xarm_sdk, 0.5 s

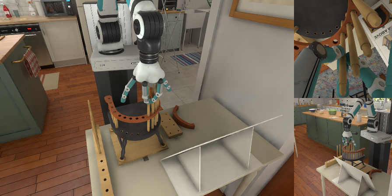R 520 144 317, 1 0 -100, 98 19 1, 3, tips 0 -10 145, 100 -33 140, 6 7 146, -6 7 146, -89 -29 145. Base. Camera 996 66 662, -81 12 -58, 15 99 0
arm.set_servo_cartesian([520.2, 144.4, 317.3, 179.3, 0.3, 100.9])
arm.set_gripper_position(14)
arm.move_thumb(0.0, -9.6, 145.4)
arm.move_index(100.1, -32.6, 139.9)
arm.move_middle(5.7, 7.2, 145.7)
arm.move_ring(-5.6, 7.2, 146.2)
arm.move_little(-89.2, -29.0, 145.3)
base.move(0.0, 0.0, 0.0)

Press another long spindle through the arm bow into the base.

arm.set_servo_cartesian([519.7, 144.3, 304.5, 179.2, 0.3, 100.9])
arm.set_gripper_position(83)
arm.move_thumb(0.0, 15.9, 125.9)
arm.move_index(100.0, -32.5, 140.3)
arm.move_middle(-8.1, -11.8, 128.7)
arm.move_ring(7.6, -14.7, 128.2)
arm.move_little(-89.5, -29.2, 145.1)
